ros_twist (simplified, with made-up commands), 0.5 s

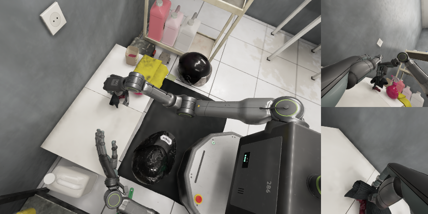R 832 -158 343, 8 -14 -99, 99 15 6, 6, tips 17 37 149, 25 62 150, 1 61 150, -15 57 145, -32 59 130. L 672 75 361, -2 -98 -20, -86 12 -49, 44, tips 82 -104 103, 39 -160 125, 7 -172 132, -26 -163 126, -56 -137 110. Camera 542 159 1166, 2 -40 -92, -91 -38 14

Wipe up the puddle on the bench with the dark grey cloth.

right_twist: {linear: {x: 0.124, y: -0.154, z: -0.052}, angular: {x: 0.28, y: 0.07, z: -0.13}}
right_gripper: {position: 0.000}
right_thumb: {thumb_x: 0.000, thumb_y: 0.002, thumb_z: 0.000}
right_index: {index_x: 0.000, index_y: 0.000, index_z: 0.000}
right_middle: {middle_x: 0.000, middle_y: 0.000, middle_z: 0.000}
right_ring: {ring_x: 0.000, ring_y: 0.000, ring_z: 0.000}
right_little: {little_x: 0.000, little_y: 0.000, little_z: 0.000}
left_twist: {linear: {x: 0.000, y: 0.000, z: 0.000}, angular: {x: 0.00, y: 0.00, z: 0.00}}
left_gripper: {position: 0.044}
left_thumb: {thumb_x: 0.000, thumb_y: 0.000, thumb_z: 0.000}
left_index: {index_x: 0.000, index_y: 0.000, index_z: 0.000}
left_middle: {middle_x: 0.000, middle_y: 0.000, middle_z: 0.000}
left_ring: {ring_x: 0.000, ring_y: 0.000, ring_z: 0.000}
left_little: {little_x: 0.000, little_y: 0.000, little_z: 0.000}
